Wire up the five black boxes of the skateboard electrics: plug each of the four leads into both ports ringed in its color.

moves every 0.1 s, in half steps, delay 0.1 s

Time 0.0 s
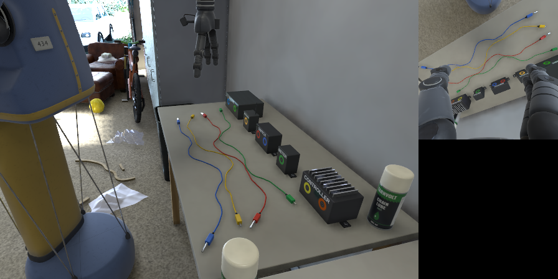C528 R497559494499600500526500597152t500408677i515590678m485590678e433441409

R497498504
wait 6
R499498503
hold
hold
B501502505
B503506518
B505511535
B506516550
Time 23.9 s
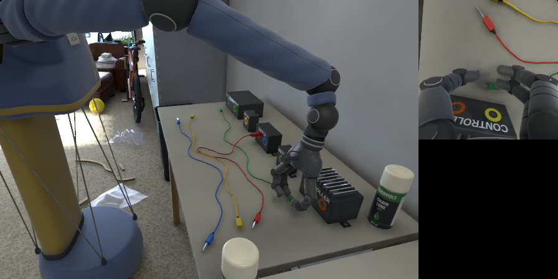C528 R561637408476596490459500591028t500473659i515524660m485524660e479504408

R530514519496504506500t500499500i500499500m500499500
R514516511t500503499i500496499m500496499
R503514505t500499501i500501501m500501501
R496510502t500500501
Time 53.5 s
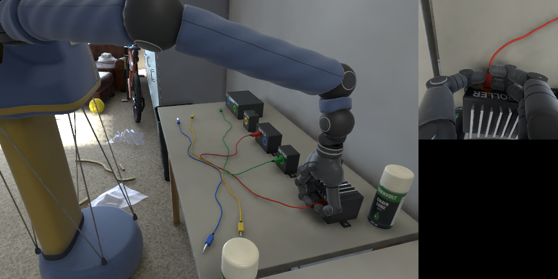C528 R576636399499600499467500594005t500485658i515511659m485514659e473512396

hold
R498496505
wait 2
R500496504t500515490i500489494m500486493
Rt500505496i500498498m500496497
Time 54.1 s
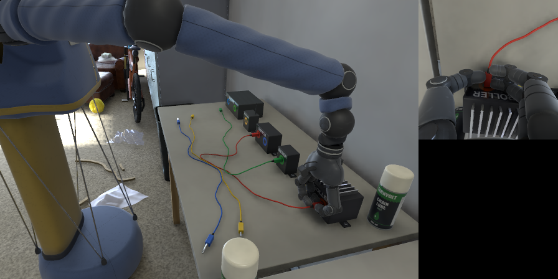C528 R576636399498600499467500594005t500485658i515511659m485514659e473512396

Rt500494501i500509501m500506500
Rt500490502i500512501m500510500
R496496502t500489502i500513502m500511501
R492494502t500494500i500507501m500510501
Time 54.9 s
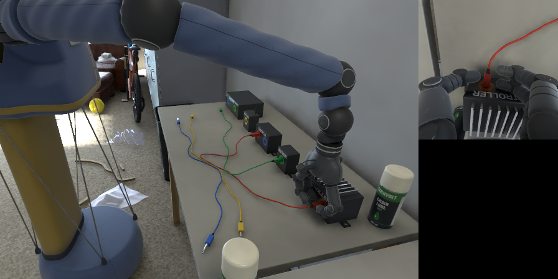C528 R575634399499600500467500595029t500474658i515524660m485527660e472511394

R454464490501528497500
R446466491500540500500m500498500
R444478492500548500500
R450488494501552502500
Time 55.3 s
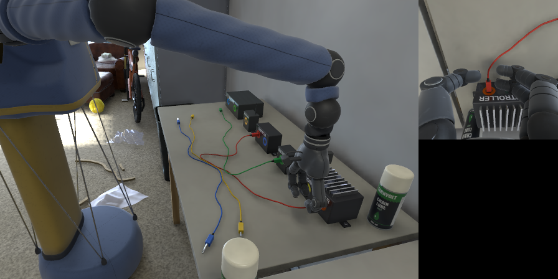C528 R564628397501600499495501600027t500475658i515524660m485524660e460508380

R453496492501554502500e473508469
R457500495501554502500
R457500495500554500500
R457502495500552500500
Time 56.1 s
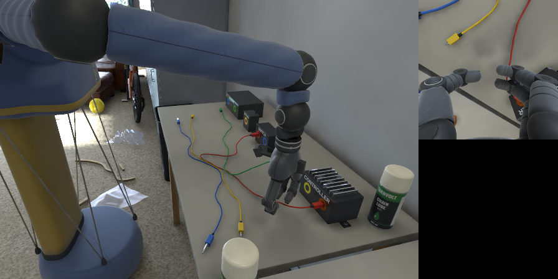C528 R546629394500600500569500573026t500475658i515524660m485524660e446513365

R460500496500554500500e477484482
R459500494500554500500e477494482
R457502495501554502500
R456504493501552502500
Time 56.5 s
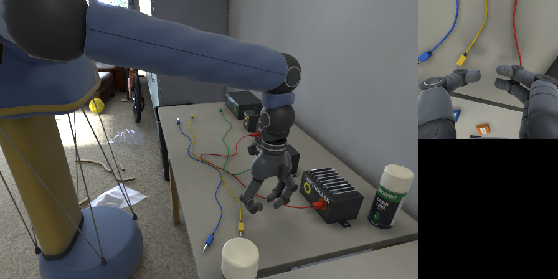C528 R538630392500600500592500540026t500475658i515524660m485524660e439511360

R453512492500550500500
R449518492500546500500
R449524492500540500500
R453526492500534500500
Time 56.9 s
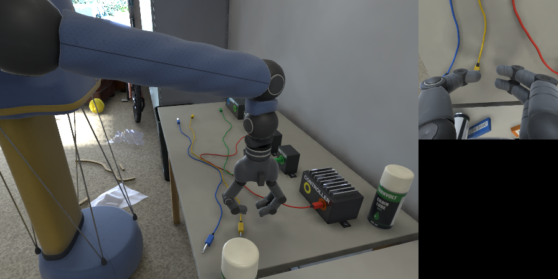C528 R528635391500600500600500507026t500475658i515524660m485524660e431515354

R467518497500524500500
R478512500500514500500
R489504501
hold
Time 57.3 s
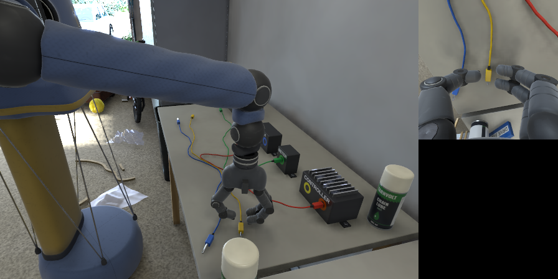C528 R523638390500600499600500494026t500475658i515524660m485524660e428517352

hold
hold
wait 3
R497506499i500499500m500499500
R498516496500502500500t500503499i500497499m500497499e506506504
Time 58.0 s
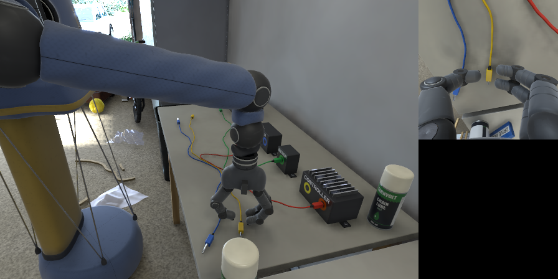C528 R523639390500600500600500494026t500475658i515524660m485524660e427517352

R500524496t500501500i500499500m500499500e509508504
R501524497t500504499i500497499m500497499e509510504
R499520498t500500501i500499500m500499500e508506503
R498512501t500502499i500497499m500497499e507506501
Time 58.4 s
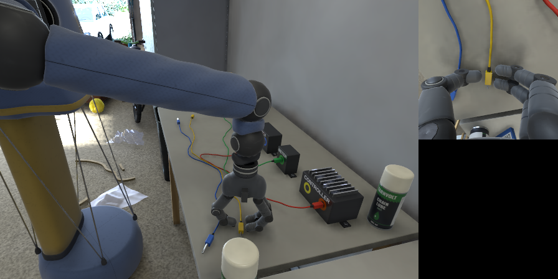C528 R523645388500600500600500493021t500478658i515521659m485521659e429518353

Rt500499501i500501501m500501501
hold
Rt500498501
Rt500498501
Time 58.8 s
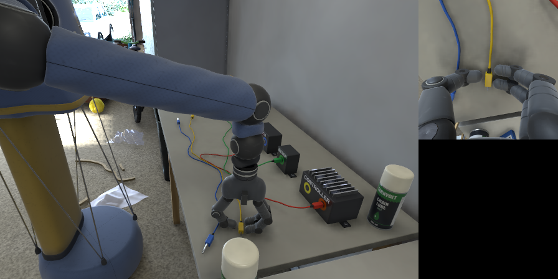C528 R523645389500600500600500493021t500478658i515521660m485521660e429518353

Rt500503501i500497501m500497501
Rt500505500i500496500m500496500
Rt500505500i500495500m500495500
R498500501t500504500i500495500m500495500
Ri500495500m500495500
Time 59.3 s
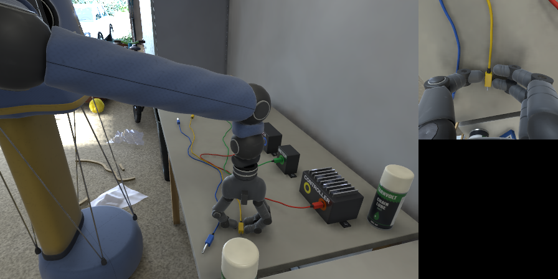C528 R523645389500600500600500493013t500482658i515517660m485517660e429519353

Rt500503500i500496500m500495500
Rt500498500i500495500m500501500
Rt500499500i500499500m500499500
Rt500506496i500495497m500494497
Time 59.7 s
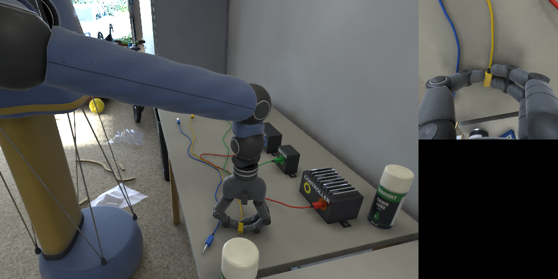C528 R523645388500600500600500493009t500482658i515513660m485515660e429519353

Rt500514493i500491495m500488495
Rt500518489i500487492m500485492
Rt500517490i500487493
Ri500487493
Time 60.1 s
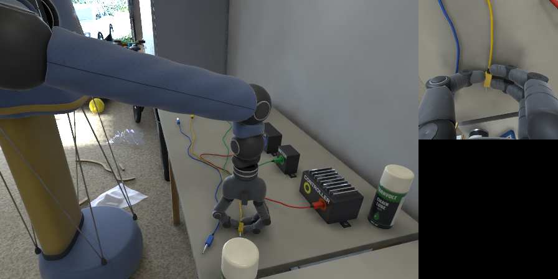C528 R523645388500600500600500494005t500484657i515511659m485514659e429519353

hold
Rm500485492
R496496502
R496492502
R499484503500498500500
R505468506500492500500
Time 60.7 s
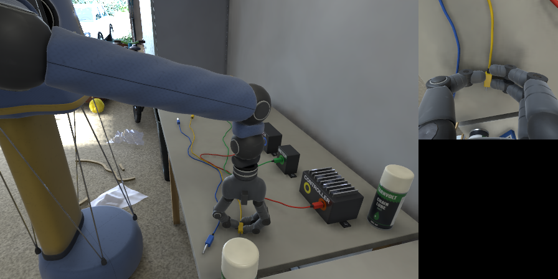C528 R523645388500600500600500494005t500485658i515511659m485514659e429518353

R511456512500484500500
R522446520500470500500
R530440527500458500500
R535446529500450500500e536474527
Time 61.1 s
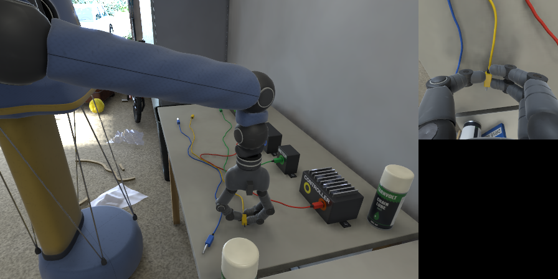C528 R527636391500600500599500510005t500485658i515511659m485514659e432515354

R535460529500446500500
R537474528500444500500
R534488527498444501500
R530496527498444501500
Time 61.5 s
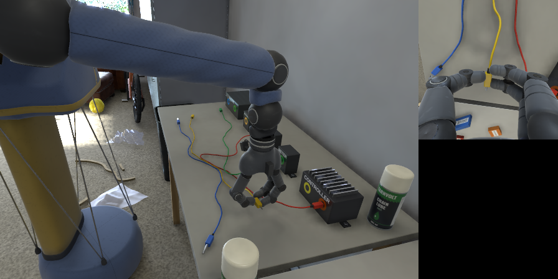C528 R535629397500600500587500548005t500485658i515511659m485514659e439510360

R532498527500444500500e539490532
R531498525500444500500
R532496527499444498500
R530498527499444498500
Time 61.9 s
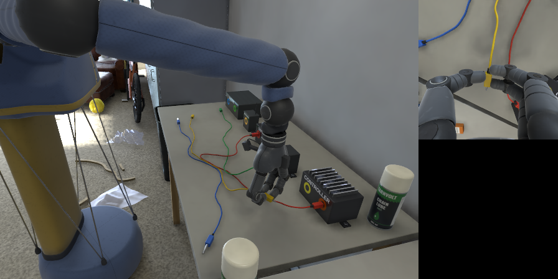C528 R542629401499600500564500577005t500485658i515511659m485514659e445508365

R532498527499444498500
R532498527500444500500e537490537
R532496527500444500500
R532496527499444498500
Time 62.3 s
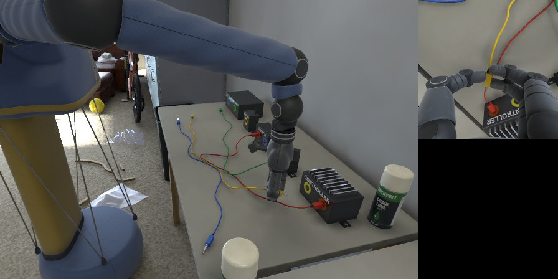C528 R549630407500600500527500596005t500485658i515511659m485514659e452507371

R532500527499446498500
R532508527500450500500
R533514526500458500500
R532520524499468498500
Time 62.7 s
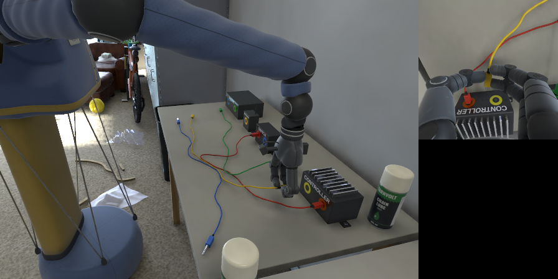C528 R557631412500600500484500599005t500485658i515511659m485514659e461505381

R529522521499478498500
R518518513499486498500e524508530
R510510511499492498500e518508522
R503500505
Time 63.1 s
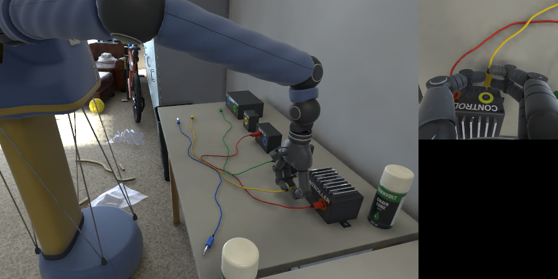C528 R563636416500600500469500595005t500485658i515511659m485514659e466506387

hold
hold
hold
hold
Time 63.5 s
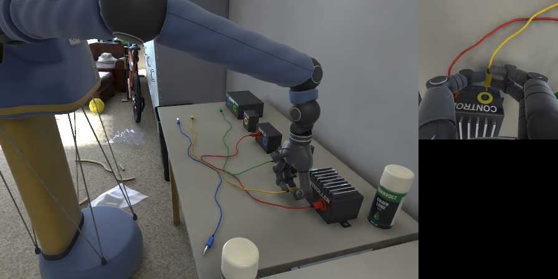C528 R563636416500600500469501595005t500485658i515511659m485514659e466507387

R499496503500498500500
hold
hold
R496496502
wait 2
R504496503500500504500
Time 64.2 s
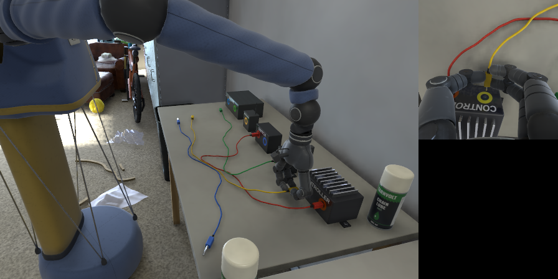C528 R563636416500600500468500595005t500485658i515511659m485514659e466507387

R509494504499500507500
R514494506498500505500
R513494504497500504500
R511494503
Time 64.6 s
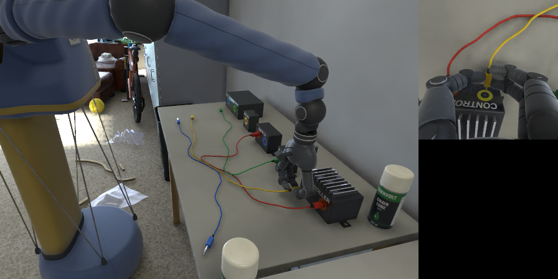C528 R566636417496600499468499595005t500485658i515511659m485514659e470507393

R509496504
R505496504
R503496505
hold
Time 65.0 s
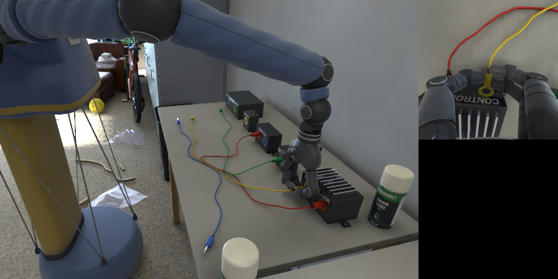C528 R568636417496600499468500595005t500485658i515511659m485514659e472508395

hold
R498496501
hold
hold
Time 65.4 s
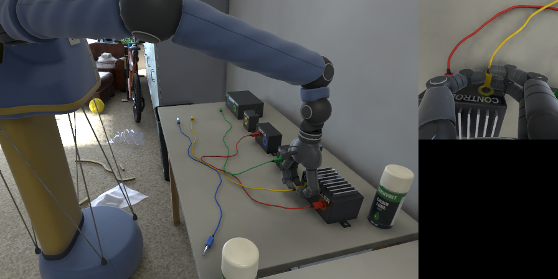C528 R568636417496600499468500595005t500485658i515511659m485514659e472508395

R502496504
R505496504
R507496505
R510496506
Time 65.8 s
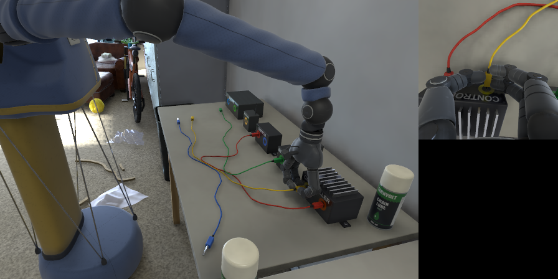C528 R570636417496600499468500595005t500485658i515511659m485514659e473508396

R510496506
R512496505501500497500
R513496507
R514496506501500497500
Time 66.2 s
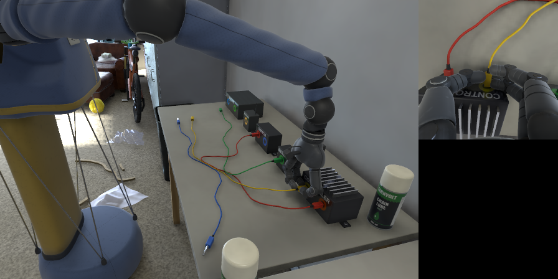C528 R571636418497600499468500595005t500485658i515511659m485514659e473509397

R515496508500500496500
R520494508
R522494509
R528494511
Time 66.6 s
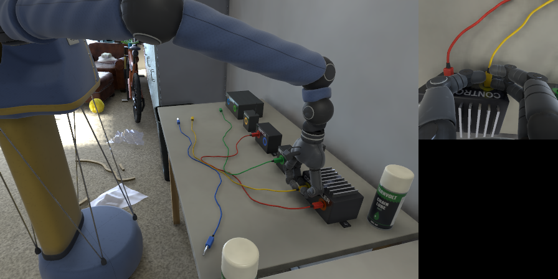C528 R571636418499600499468500595005t500485658i515511659m485514659e473509397

R501498502500500500500
R499496503
hold
hold
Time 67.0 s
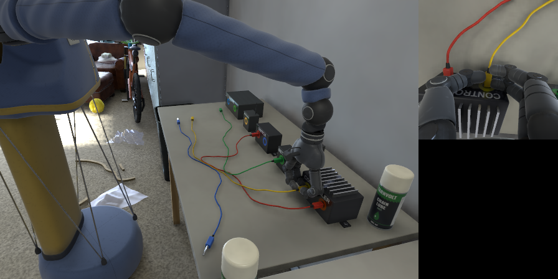C528 R571636418499600500467500594005t500485658i515511659m485514659e472509395

hold
hold
R500492504
R495492503
hold
